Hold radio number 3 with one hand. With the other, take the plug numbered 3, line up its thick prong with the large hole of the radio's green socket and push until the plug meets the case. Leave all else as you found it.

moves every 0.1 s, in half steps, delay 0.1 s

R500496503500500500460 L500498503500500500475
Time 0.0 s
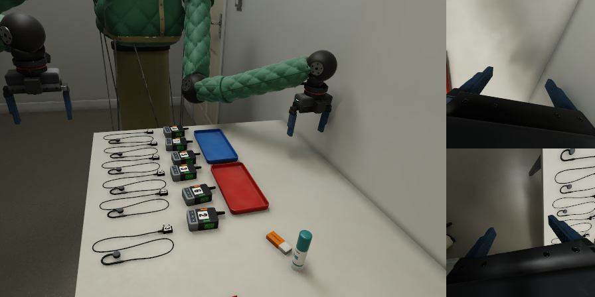C530 R390591431500600500593500537110e280549491 L576606470500600500593500537110e482597539

R506496500500506500460 L497496500497506500500e507504505
R515494496500512500460 L490494498493514498500e511514517
R530492485497526500460 L478492492489530493500e502522527
R543488474497544500460 L463490484484548490500e506536547
R558488467499558498464 L447488477477562485500e509548566
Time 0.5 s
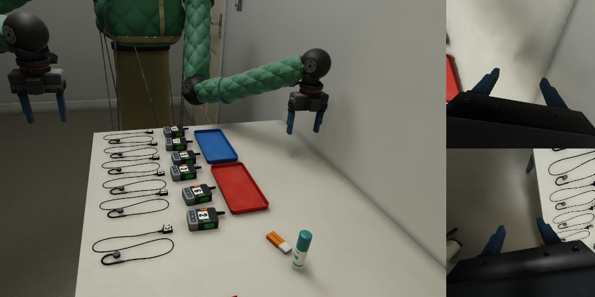C530 R395590428500600499597500523056e283551489 L573605468503600494598498521085e482601543

R572490458499570498500 L433490473475574479500
R573492456497574500500e583520456 L427488470477578475500
R575494455496574498500e582508454 L423488468478578471500
R573498454497574497500 L422490469480576467500
R575504455497576497500e587516463 L420494471483576462500
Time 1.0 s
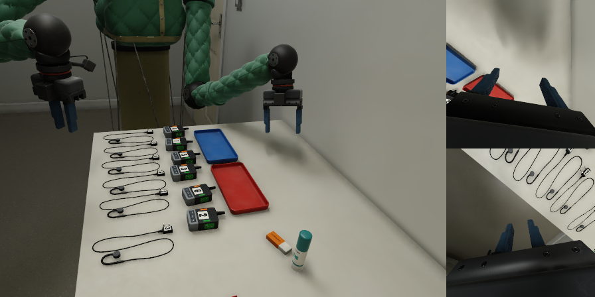C530 R414589416501600498590498457030e303557479 L553602459513594468586473456085e481613562

R573506456497574497500e580504464 L423496471485572460500
R575508455496574495500 L422496469486570459500
R573512456496574495500 L422498469489568457500
R573516456498574494500 L420502471491566452500e550514552
R575520455498574494500 L419504472494564450500e552508545
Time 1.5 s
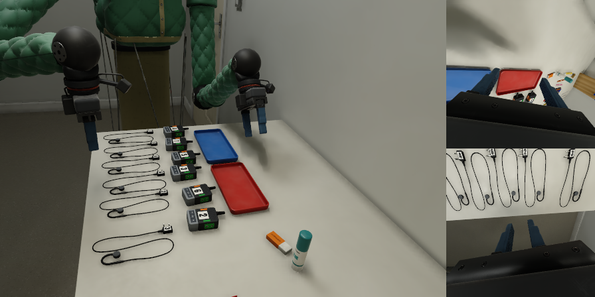C530 R434592403502600496540495408030e325562471 L531602451520583447525444421085e488622582

R573524454499574496500 L417504470496562449500e561502535
R572528455499574496500 L420508471497558447500e565496524
R575532455496576495500 L417510470499556446500e566492513
R573534456496576495500 L417512470500554448500e565486500
R573538456498574494500 L417514473503552448500e561482488
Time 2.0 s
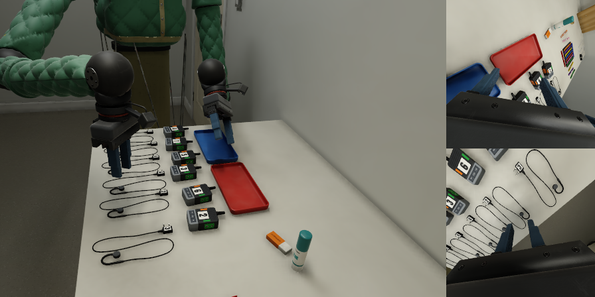C530 R452599390502600494477495403030e352568469 L511604443525571434459446426085e504623592

R572542455496574493500e596488492 L420516473506548448500e553478476
R573546454496576493500e599480493 L416518472507548447500e547476466
R568542456498570491500 L420520473508544451500e537476461
R560542465499560493500 L432518479508536459500e525478458
R545532473498548494500 L449512483507526468500
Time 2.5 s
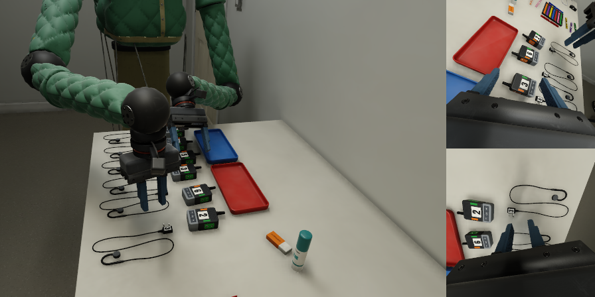C530 R474613376504600492416499446030e377567468 L486611435526562426411487457085e517618587

R528520484497530497500 L468508490506516482500
R515510493499516498500 L481502496504508492500
R504500499497506500500
hold
L500498503
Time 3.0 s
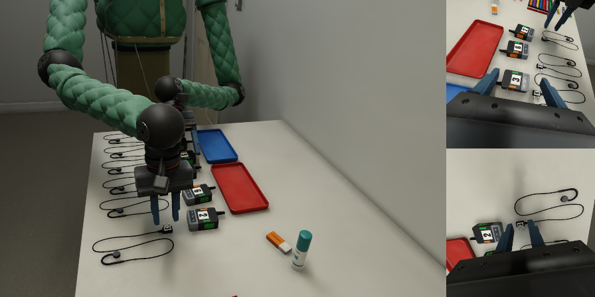C530 R479617373503599490407500464030e388566469 L480613433527562426406500466085e519615582

hold
hold
R500496503
R498494504 L500494503
hold
R500494503
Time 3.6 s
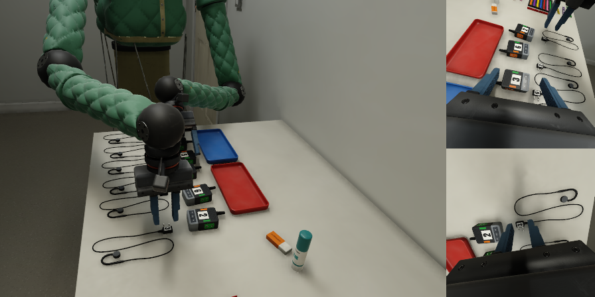C530 R479617373503599490407500464030e388566469 L480613433526562426406500466085e520615582

hold
hold
R500502503 L502502499
R501510502500502500500 L503508497
R504520502502506499500 L506520492
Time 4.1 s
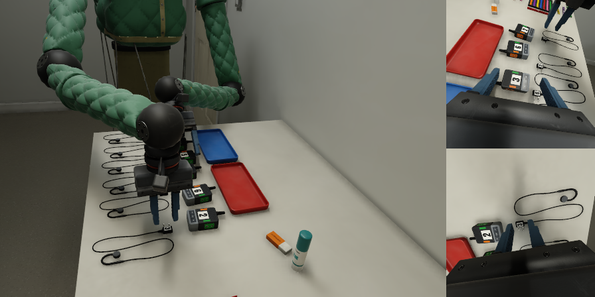C530 R479617373504599490407500464030e388566469 L480613433526562426406500466085e520615582

R506526500502506499500 L509528489
R507530502500506500500e530486498 L511532488
R505528503e523480493 L509532489
R501518502e522484495 L505526490497500500500
R500512503500502500500e523488499 L502520493
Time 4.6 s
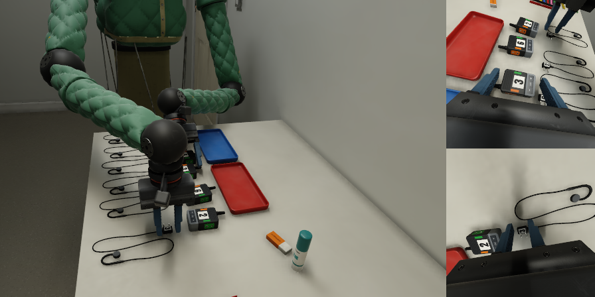C530 R481626372503599490405500469030e390566469 L482622429527562426406500466085e520615582

R500508506e525492502 L502512496
L502504499
R500500503
L500498503
R500496503
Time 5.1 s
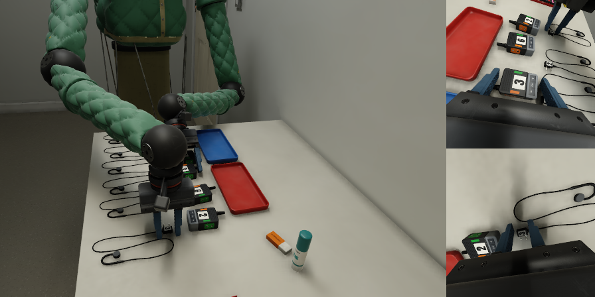C530 R481628373503600491405500469030e390566469 L483625428527561425406500466085e519615582

hold
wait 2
R500496503499500498470 L501498502500500500460
L501498502500500500460
R500496503500500500500 L498496501500500500460
L498496501500500500460
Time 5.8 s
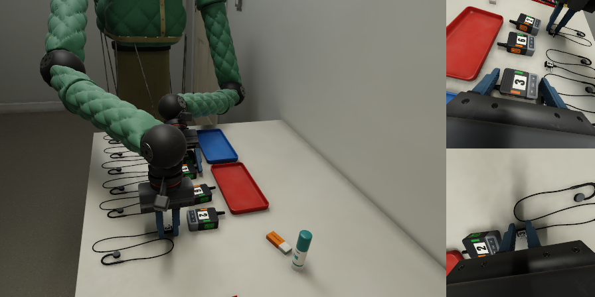C530 R481628373504599490405500469021e390566469 L483625428527561425406500466072e519615582

L500498503500500500490
L501496502500500500490
R500492503 L500494503500500500490
R500486503 L500490503
R500474506 L500480500499502498500
R500462513 L500470500
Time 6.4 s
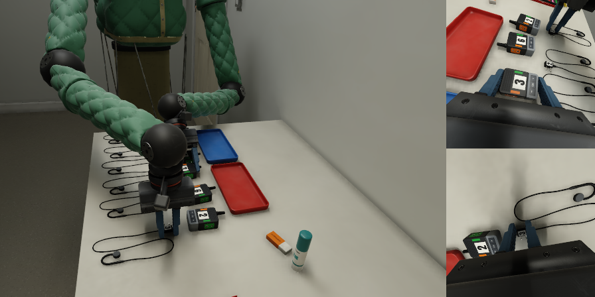C530 R481627373503599490405500469021e390566469 L483625428527561426406500466069e519615582

R505460527499502498500 L502468499498506494500e506492485
R510462546499502496500 L502470496497510490500
R516466565498502494500 L500474494495510488500
R520474580498504494500 L500480494497510490500
R521480587498504494500e486540527 L502490496498508494500
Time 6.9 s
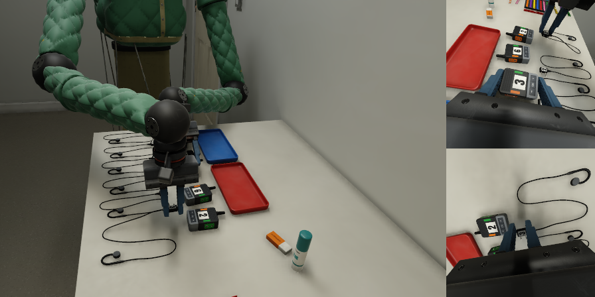C530 R483618382506599488404502471021e382570470 L483617427526558422404505472069e523613580

R522482591496504493500
R520486588498504494500
R515494579499504496500 L500496503499500498500
R509500566499502496500
R503506547
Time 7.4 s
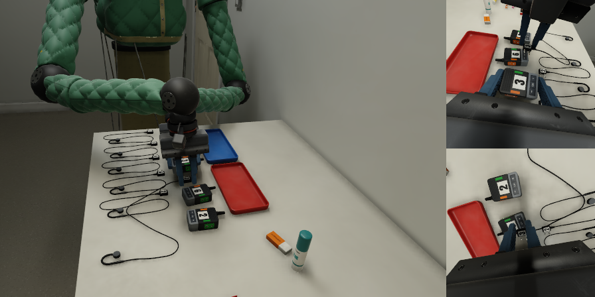C530 R488614403511598485404507474021e375581478 L483617426525556421403508476069e525612580

R500508534e493500498
R498508523e492488488
R499502511e499488490
hold
R500496503
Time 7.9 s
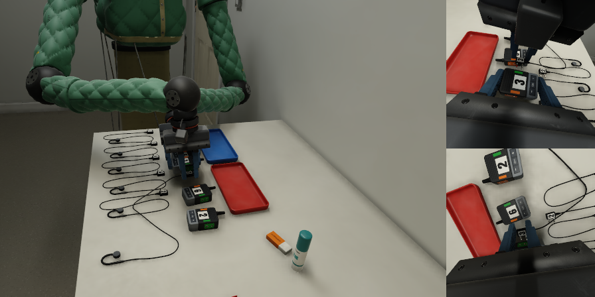C530 R489617413512598485404508474021e371582478 L483617426525556421403508475069e525612580

hold
hold
R500498503500502500500
R502498506500504500500
R504496507500506497500
R505496509
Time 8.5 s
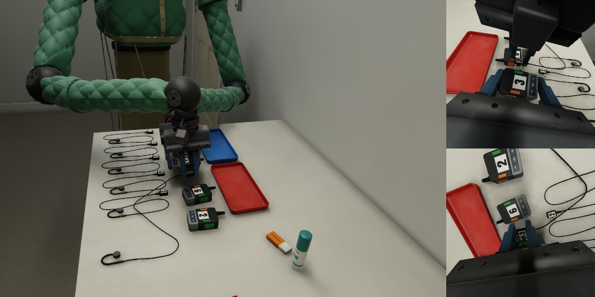C530 R489617414512598485403508476021e371582479 L483617426525556421403508475069e525612580

R502498509500502500500
R499498508
R498498510
R498498510
R496498511
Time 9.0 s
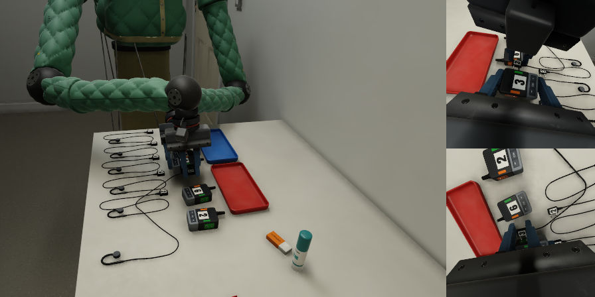C530 R489617416512598485403509478021e371583479 L483617426525556421403508475069e525612580

R496498514
R497498515
R497498515
R496498517
R496498519503500500500
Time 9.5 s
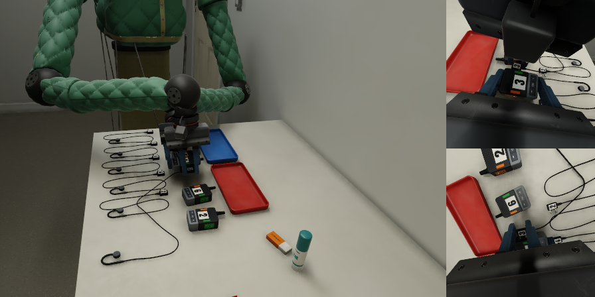C530 R489617418513598484403509478021e369584480 L483617427525556421403508475069e525612580

R497498521
R497498521
R497500521504500502500
R498500520
R501498510 L505496490
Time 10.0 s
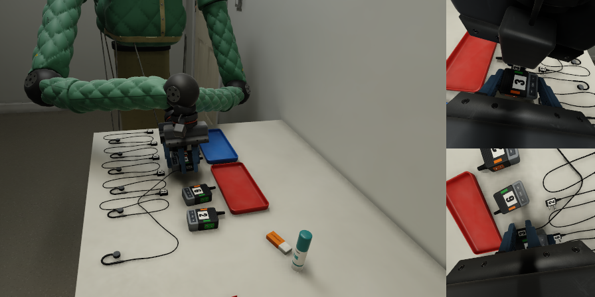C530 R488617420513598484403509478021e368585481 L482617428525557421403508475069e525612581

R503498503
R502498499503500500500
R503496497
R502496496500500500500
R502496496
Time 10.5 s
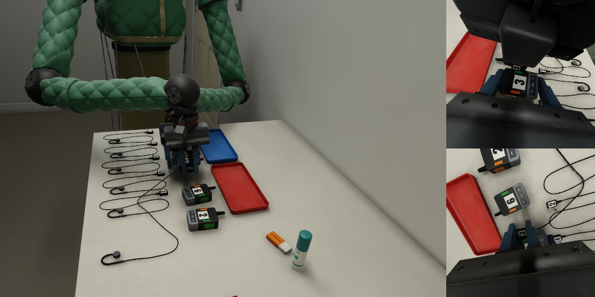C530 R488617419512598485403509479021e368584480 L483617426525556421403508476069e525612580

hold
R502496499
hold
hold
R500496500500500500511
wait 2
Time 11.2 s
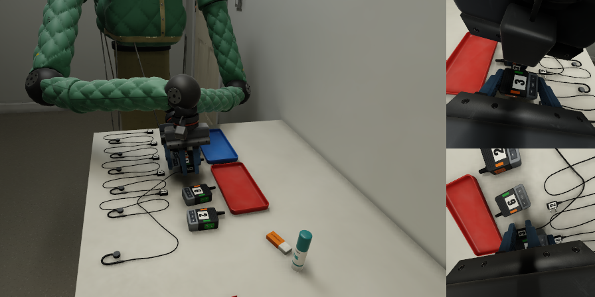C530 R489617419512598485403509478021e369584480 L483617426525556421403508476069e525612580

hold
hold
R500494497
R501490492
R503480482 L498504504501496504500
R506468474 L498512507502494506500
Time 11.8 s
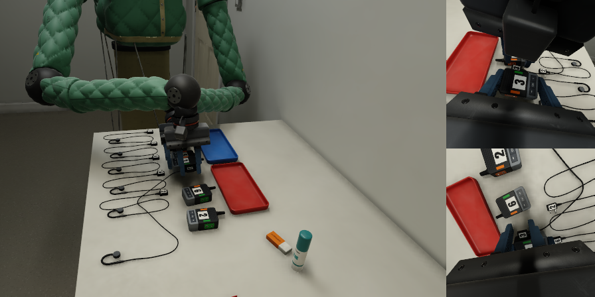C530 R489616417512598485403509478032e370583479 L483617426525556421403508475069e525612580

R507454465 L498522510503490510500
R506444458 L499528511503488513500
R508440457 L498526510503490510500
R506444461e533468480 L498518507502494506500
R504456471 L498510504
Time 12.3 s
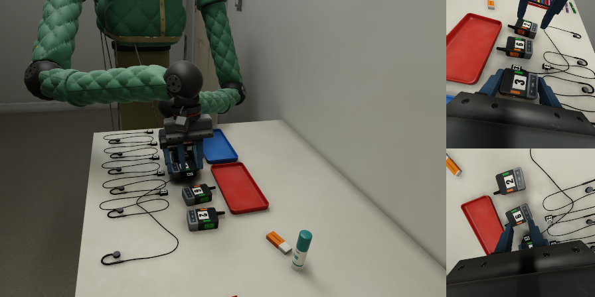C530 R491605407512598485403509478032e374575473 L483623428526560425405500468069e520615582

R504472483 L500504503
R502486493
hold
hold
hold
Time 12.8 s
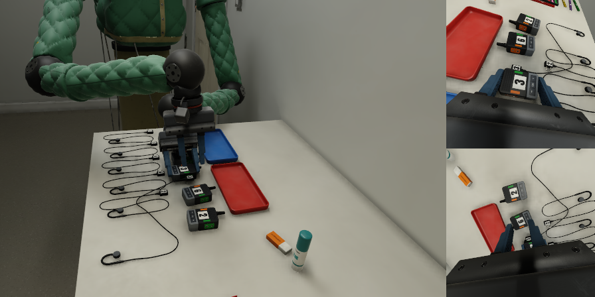C530 R491598402512598485403509478032e377572471 L483625428526561425406500467069e519615582

L500496503500500500516
hold
hold
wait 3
L498494501
L498490504
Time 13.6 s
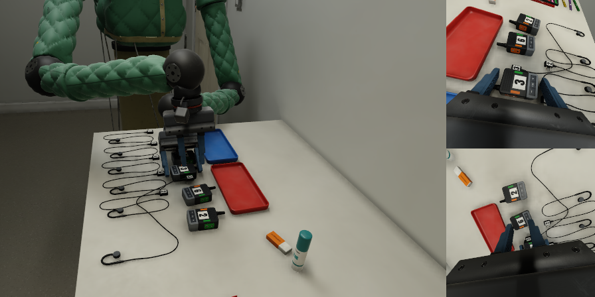C530 R491598402512598485403509478032e377572471 L483625428526561425406500467085e519615582

L496480508
L498470513
L494456518e496500493
L491446523
R500496503 L489440527
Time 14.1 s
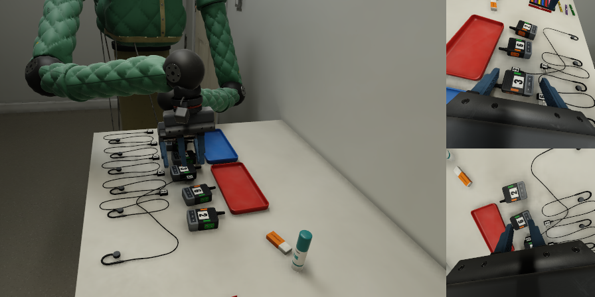C530 R491599402512598485403509478032e377572471 L481617431526561425406499467085e520615583

L489436530
L491446526
L496460519
L496476511
hold
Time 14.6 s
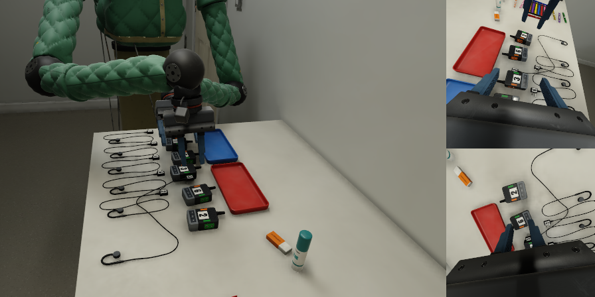C530 R491598402512598485403509478032e377572471 L479604437526561425406499467085e521615582

L500496503
hold
hold
hold
hold
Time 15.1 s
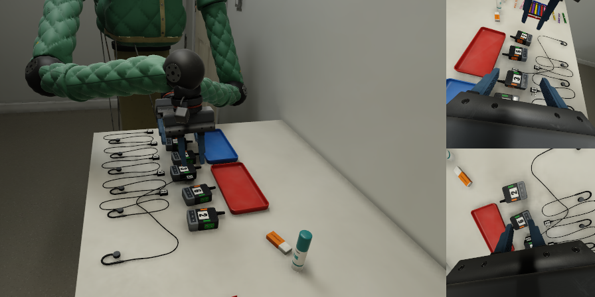C530 R491598402512598485403509478032e377572471 L479604438526561425406500467085e522614582

hold
hold
hold
hold
hold
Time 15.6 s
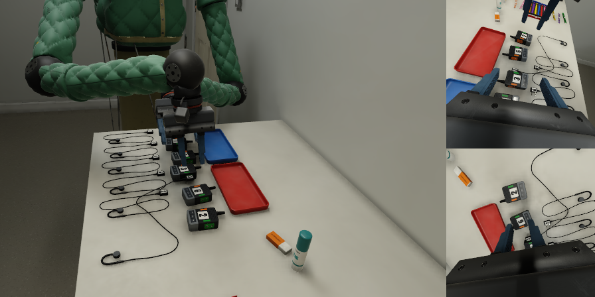C530 R491598402512598485403509478032e377572471 L479604438526561425406500467085e522614582

done
